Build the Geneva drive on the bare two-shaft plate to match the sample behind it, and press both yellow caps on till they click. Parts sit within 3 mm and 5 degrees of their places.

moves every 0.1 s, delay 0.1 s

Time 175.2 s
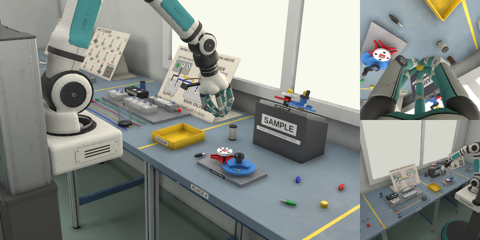C521 R536611571529594518585466540013t500484646i514495646m508511647r492511647l486495646e451490516

R503511464493498510500
R504513458492498511500
R504515458492497511500
R503516463492497511500
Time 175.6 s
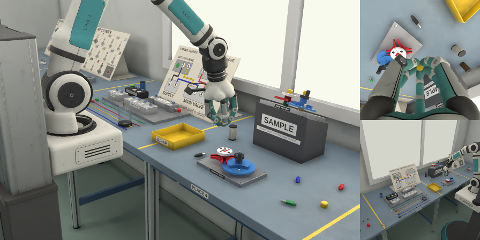C521 R537616557515598510587482545013t500484646i514495646m508511647r492511647l486495646e456491515

R502518473493498509500
R501519483495499507500
R500517492
R499512497
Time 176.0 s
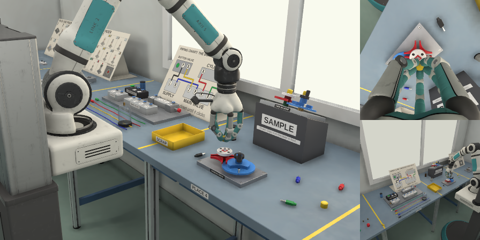C521 R538624545501600501587499549013t500484646i514495646m508511647r492511647l486495646e465495516

R499506499
hold
hold
hold
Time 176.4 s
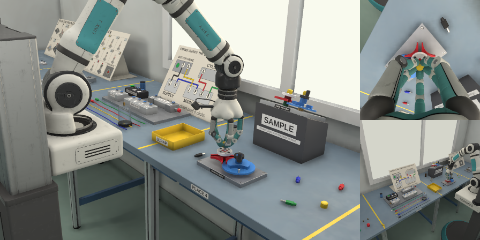C521 R538628544500600500587500549013t500484646i514495646m508511647r492511647l486495646e468497517

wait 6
Rt500513493i484505490l518504489
R499500500
hold
hold
hold
R500500499500499501500
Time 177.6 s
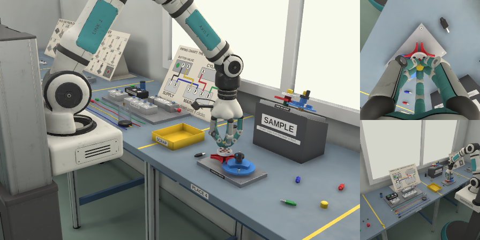C521 R538628544500600500587500549013t500484646i514495646m509511647r492511647l486495646e468497517

R501501499
R501502499
R499504499
R499505499
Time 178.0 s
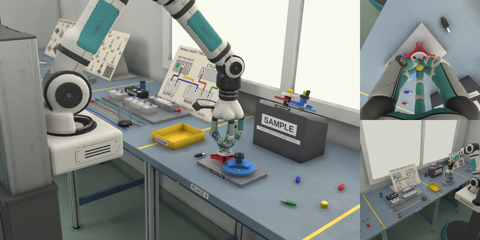C521 R539629544500600500587500550013t500484646i514495646m509511647r492511647l486495646e469497517

R499505499
R499505500
R499505500
R499505500
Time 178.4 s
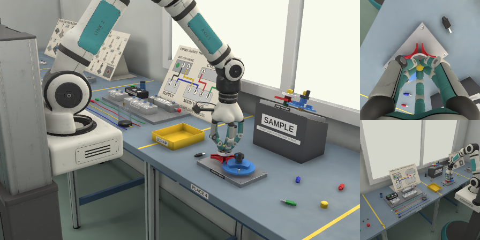C521 R539631544500600500587500550013t500484646i514495646m508511646r492511647l486495646e470498518

R499507500
R499507500
R499508500m492488492r509487491l518506489
hold
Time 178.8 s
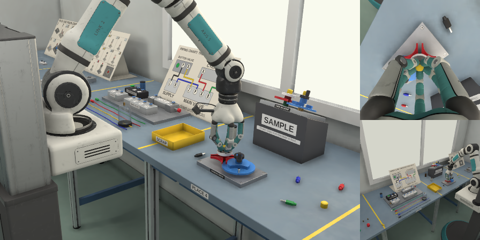C521 R539632544500600500587500550012t500484646i514495646m508510646r492510646l486494646e470498518

Rt500512494m490487491r511486490l516506491
hold
hold
R498504499t500506497i492503496m495493496r506493496l509503496
R498502499t500500499i500501500m500500501r501500500l501500500
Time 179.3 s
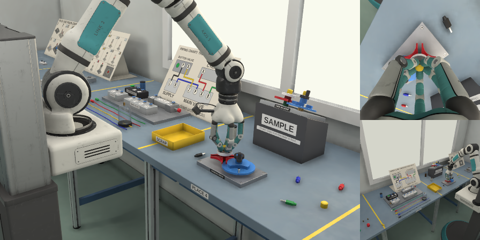C521 R539632544500600500587500550012t500484646i514495646m508510646r492510646l486496646e471499518

R499501500t500499500i501500500m501500500r500500499l500499500
R499500500m501500499r500500499l500499499
R499499499t500499500i500500499m501501499r500500499l500500499
R498497499i501500499r500501499l500500499
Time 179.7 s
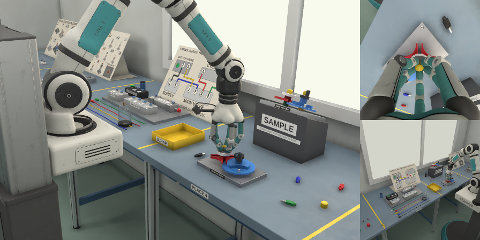C521 R539632544500600500587500550015t500482647i515495646m509511647r491512647l484495647e470499518

R499496499t500495500i505498500m503504500r497504500l496498500
R499495499t500494500i507498500m504507500r495508500l493497500
Rt500496500i506498501
Rr498504500l497499500
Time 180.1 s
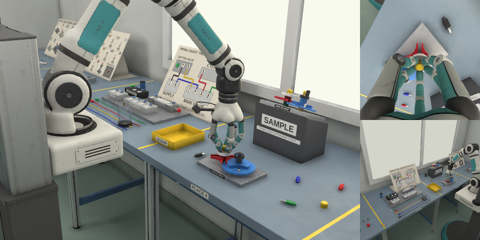C521 R538631544499600500587501550024t500478647i519494646m512515646r488515646l481493646e470498518

hold
hold
R500484500t500499500i501500500m501501500l499500500
R502469497501500498500
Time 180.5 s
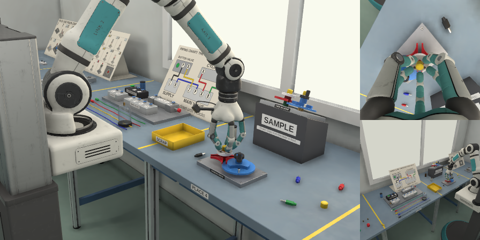C521 R538630544499600500587501550031t500477647i522493647m514519646r486519646l477492646e469498517

R513467485502501493500
R526474472503501487500
R535483465504501484500
R538491462503501483500
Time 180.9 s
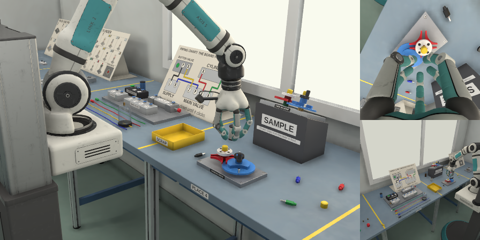C521 R545618538510599503587490549032t500476647i523493647m515520646r486519646l476492646e462493512

R539496461501501484500
R539499461499501487500
R539502461498502492500
R539505461498502496500
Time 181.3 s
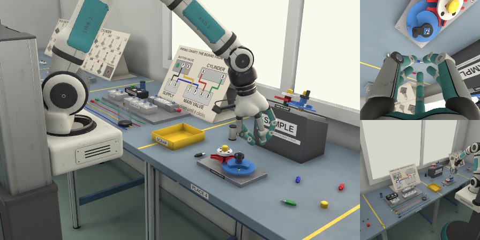C521 R563615522532595505583470547032t500476647i523493647m515520646r486519646l476492646e464493507

R540508462497501497500
R539510462497501498500
R538512463497502498500
R538515464497502498500
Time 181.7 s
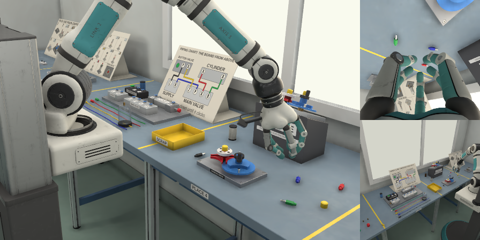C521 R581619505536593501582468547032t500476647i523493647m515520646r486519646l476492646e476500502

R535519466497502498500
R531521469
R524520476
R516516484
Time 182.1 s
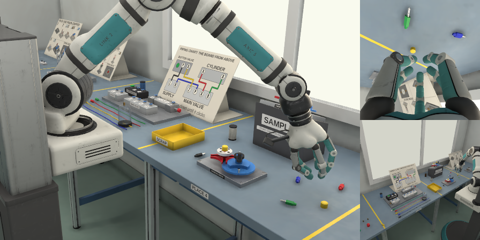C521 R597627490537593497583468546032t500476647i523493647m515520646r486519646l476492646e489511497

R507509492
hold
hold
hold
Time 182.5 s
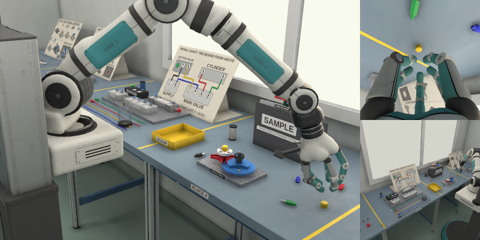C521 R601632486537593497583468546032t500476647i523493647m515520646r486519646l476492646e494516495

hold
hold
hold
R499498501
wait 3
R500504500500500507500
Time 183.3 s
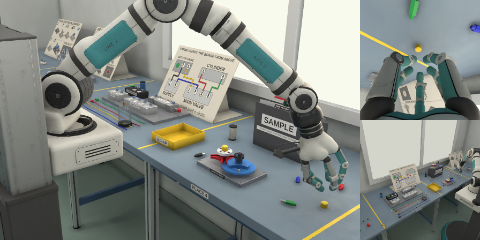C521 R601632486538593497583468546032t500476647i523493647m515520646r486519646l476492646e494516495

R500510499501500515500
R501513498502501519500
R501513498502501518500
R501514499502500516500
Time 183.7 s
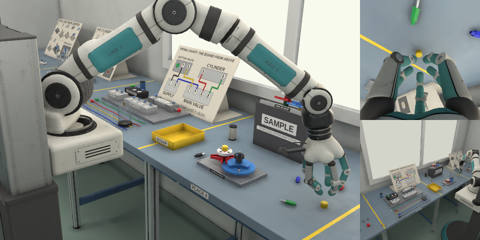C521 R601636486520598498588483545032t500476647i523493647m515520646r486519646l476492646e500524495

R500516500501500514500
R499518500500500508500
R499517500500500503500
R499510500
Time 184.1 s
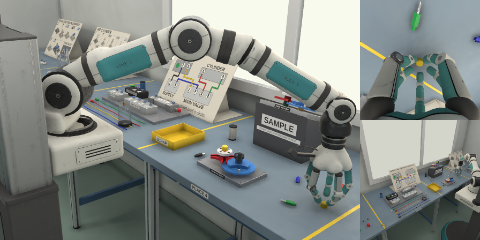C521 R601643486500600500589500545032t500476647i523493647m515520646r486519646l476492646e508539494

hold
hold
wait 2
Rt500504500i497501500m498498500r502498500l503501500
Rt500505500i495501500m497497500r502496500l504501500
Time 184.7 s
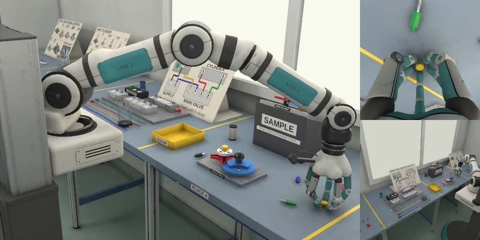C521 R601646486499600500589501545032t500476647i523493647m515520646r486519646l476492646e509541494

Rt500505500r502496500l505501500
Rt500505500i495502500m497496500r503496500l505502500
Rt500505500i495502500r503496500l505502500
Rt500505500i495502500m498496500r503496500l505502500
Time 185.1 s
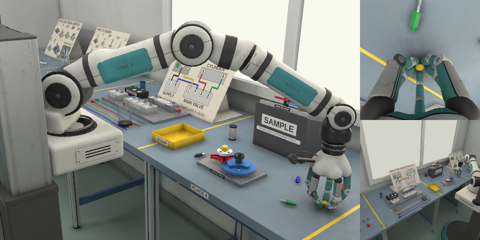C521 R601646486499600500589501545023t500481647i518494647m512517646r488516646l481494647e509541494

Rt500505500i495502500m497496500r503496500l505502500
Rt500500499i495502500m497496500r500500499l505502500
Rt500502499i498501499m499500500r501498499l502500499
Rt500506496i492502495m496495496r505493495l508502495
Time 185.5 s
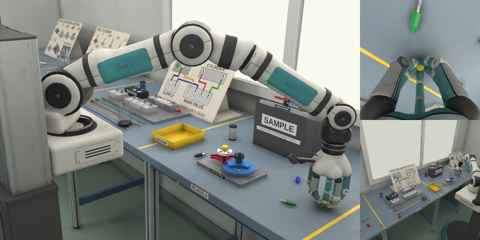C521 R601646486500600500589501545016t500485648i515495648m510513647r490514648l485495648e509541494

Rt500511495i486504491m493490492r509487492l514504491
Rt500513493i482505489m490486490r511484489l518506489
Rl517506490
Ri484505490
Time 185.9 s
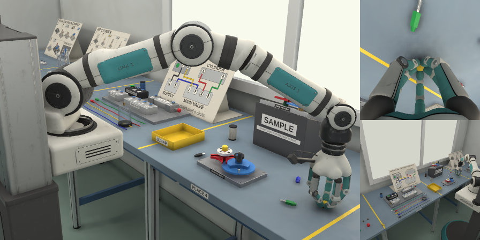C521 R601646486499600500589501545014t500486646i513496647m509512646r491513646l486495646e509541494

hold
hold
R497484501500499497500
R495469503500498494500
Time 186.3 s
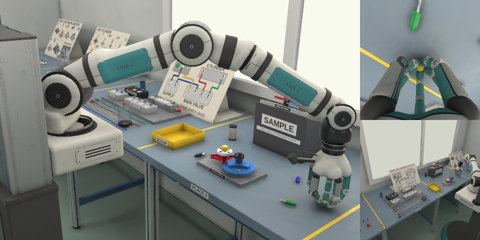C521 R601646486500600500589500545014t500487646i513496647m509512646r491513646l486496646e509541494

R488462509499496490500
R480465515498495487500
R473468521499494485500
R467473526499493485500
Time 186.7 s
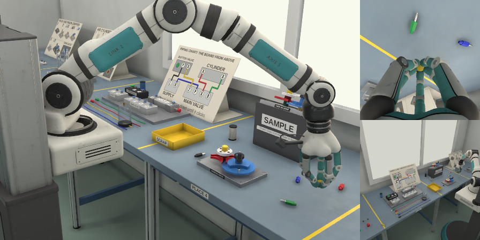C521 R596631490517599499585486550014t500487646i513496647m509512646r491513646l486496646e499522496

R462479531499493487500
R460483533500494490500
R459487534500493495500
R459490534500493502500
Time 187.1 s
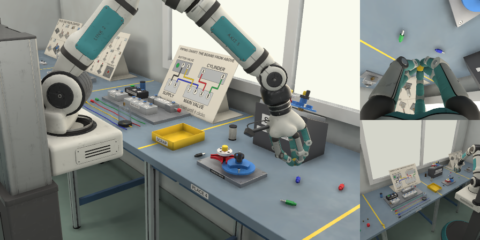C521 R580622504535594501576472559014t500487646i513496647m509512646r491513646l486496646e479503501

R460493534499493509500
R461496534499493514500
R462498534498494517500
R464500533497494517500
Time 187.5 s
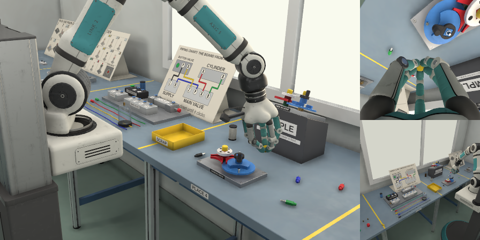C521 R562620519522598502572483567014t500487646i513496647m509512646r491513646l486496646e469496506

R468504529497494516500
R473509523498495513500
R482512515499497509500
R492512506499498505500
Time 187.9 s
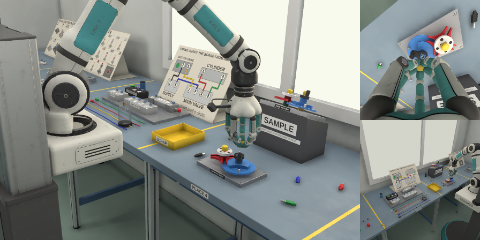C521 R549622531502600498568500573014t500487646i513496647m509512646r491513646l486496646e469497512

R498510500
hold
R499500500
R499499500
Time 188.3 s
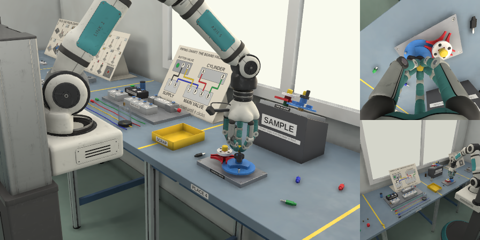C521 R548626532499600497567503574014t500487646i513496647m509512646r491513646l486496646e472499513

hold
hold
Rt500511494i484506489m490488491r510485490l516506489
hold
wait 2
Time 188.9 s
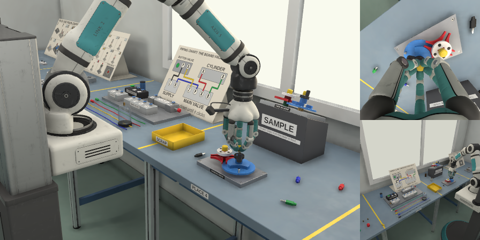C521 R548626532499600498567503574014t500487646i513496646m509512646r491513646l486496646e472499513

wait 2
R500499498
hold
R499500499
hold
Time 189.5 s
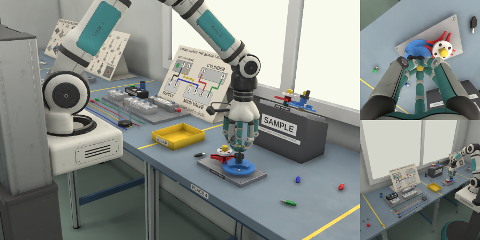C521 R548626531499600498567503574014t500487646i513496646m509512646r491513646l486496646e472499513

hold
R500500499501500499500
R500501499502500498500
R500502499
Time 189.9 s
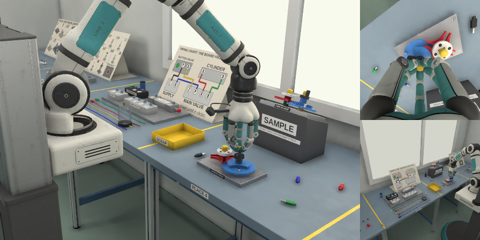C521 R548626532500600499567501574014t500487646i513496646m509512646r491513646l486496646e472499513

R499503499
R499504499
R499505499
R499505499
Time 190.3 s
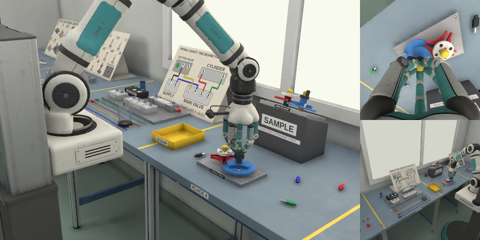C521 R548628531500600499567500574014t500487646i513496646m509512646r490513646l486496646e473499513

R499505499
R499505499
R499506499
R499507500i485505491l516507490
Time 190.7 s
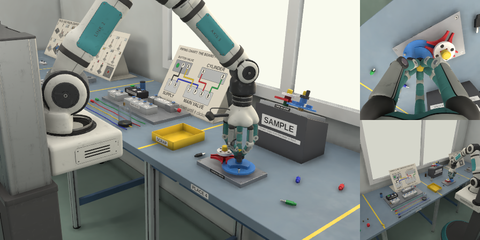C521 R548629531501600499567500574014t500487646i513496646m509512646r490513646l486496646e474499513

R499508500
Rt500512493i484505490m491487491r511485490l516505490
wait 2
R499504499t500506497i492503496m495494496r506492496l508503496
R499502499t500501500i500501500m500500501r500500501l500501500
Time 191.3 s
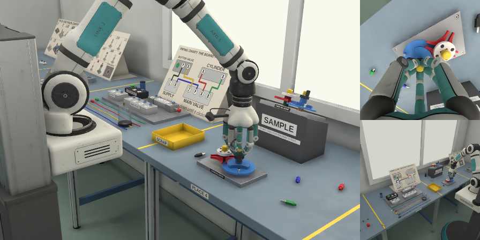C521 R548630531501600499568500574013t500487646i513496646m509512645r491513646l486495646e474500513

R499501499t500499500i501500500m500501500r499500500l499500500
R499500499r500500499
R499499499t500499499i500500499m500500499r500500499l500500499
R499498499i501500499m501501499r500501499l499500499
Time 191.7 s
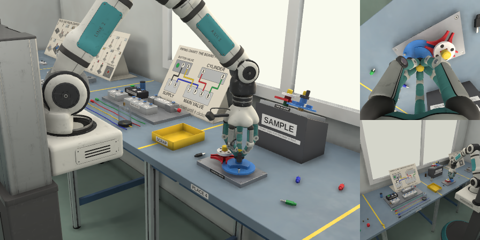C521 R548629531500600499567500574017t500485647i515495646m510514646r489514647l484495646e474500513

R499497499t500495500i505498500m503504500r497504500l495499500
R499496500t500492500i508497500m505507500r495506499l492497500
R499496500i507498501m504506501r496505500l494498501
Ri504499501m502503501r499502500l497499501
Rm500500501
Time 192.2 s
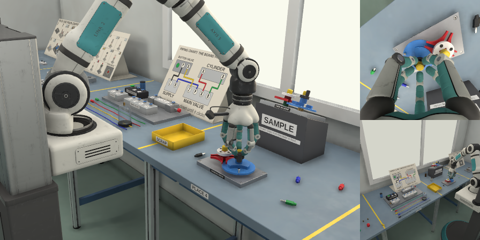C521 R548628531500600499567500574030t500478646i521493646m514519646r486519646l478493646e473499513

hold
R499498499
R499486499500500499500
R498472499501500497500
R495460497502500491500
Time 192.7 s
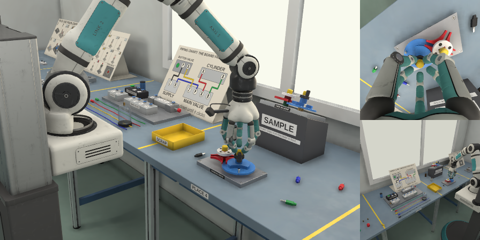C521 R548624531502600499567499574031t500476646i522493647m514519647r486519646l477493647e471498512

R491455493503500486500
R483458487503500485500
R478467483503500486500
R478481484503500489500
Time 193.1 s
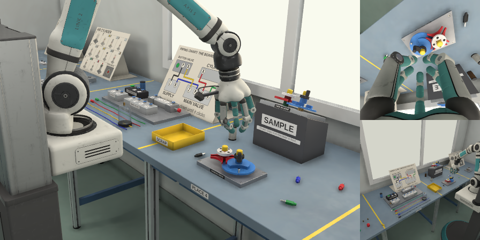C521 R543606527521598504566483573031t500476646i522493647m514519647r486519646l477493647e451489507

R482492487502500493500
R490498492
R497500497500500499500
hold
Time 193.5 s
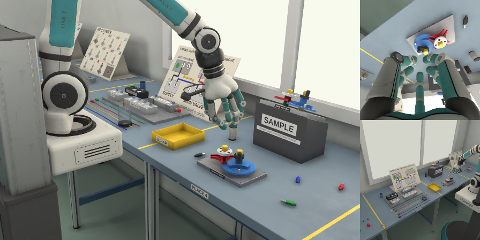C521 R537603523530595506564475573031t500476646i522493647m514519647r486519646l477493647e436486503

hold
hold
hold
hold
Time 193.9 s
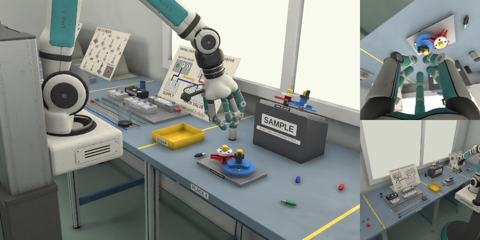C521 R537603523531595506564475573031t500476646i522493647m514519647r486519646l477493647e436486503

hold
hold
hold
hold
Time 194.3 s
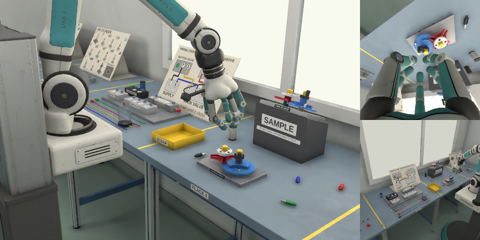C521 R537603523530595506564475573031t500476646i522493647m514519647r486519646l477493647e436486503

done
